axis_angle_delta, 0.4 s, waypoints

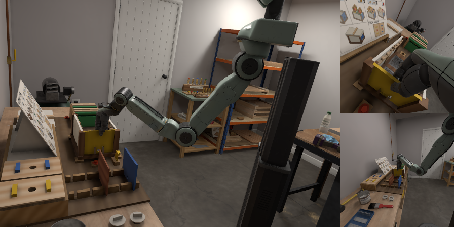R 716 86 165, 9 10 -99, 82 -57 2, 4, tips 20 43 149, 27 67 151, 5 65 150, -16 62 145. Base. Camera 51 1105 679, 28 -92 -29, -93 -33 15

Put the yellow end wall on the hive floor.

position: 0.0 0.0 -0.2; rotation: -0.12 -0.94 0.31 0.1; gripper: 0.5; thumb: 0.0 -0.1 0.0; index: 0.0 0.1 0.0; middle: 0.0 0.1 0.0; ring: 0.0 0.1 0.0
base: 0.0 0.0 0.0
